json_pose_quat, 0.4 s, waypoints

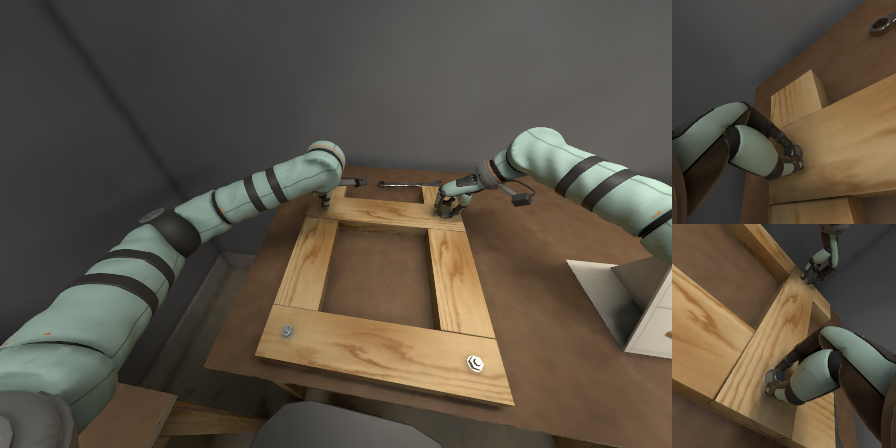R 616 -163 51, 0 0 -100, 14 99 0, 5, tips 12 26 105, 13 52 105, 5 36 59. L 607 147 51, 0 0 -100, -90 -43 0, 5, tips 13 -27 105, 13 -53 105, 6 -36 58. Base. Camera 171 16 460, 66 16 -74, 19 -98 -4
{"right": {"position": [0.616, -0.163, 0.051], "rotation": [0.002, 0.071, 0.997, 0.000], "gripper": 0.005, "thumb": [0.012, 0.026, 0.105], "index": [0.013, 0.052, 0.105], "middle": [0.005, 0.036, 0.059]}, "left": {"position": [0.607, 0.147, 0.051], "rotation": [0.002, 0.847, -0.532, 0.001], "gripper": 0.005, "thumb": [0.013, -0.027, 0.105], "index": [0.013, -0.053, 0.105], "middle": [0.006, -0.036, 0.058]}, "base": [0.000, 0.000, 0.000]}

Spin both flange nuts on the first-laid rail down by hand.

{"right": {"position": [0.617, -0.164, 0.049], "rotation": [-0.001, 0.327, 0.945, 0.003], "gripper": 0.000, "thumb": [0.013, 0.033, 0.103], "index": [0.014, 0.046, 0.104], "middle": [0.005, 0.036, 0.057]}, "left": {"position": [0.608, 0.147, 0.050], "rotation": [0.003, 0.683, -0.731, 0.003], "gripper": 0.000, "thumb": [0.013, -0.037, 0.101], "index": [0.015, -0.044, 0.102], "middle": [0.006, -0.037, 0.055]}}
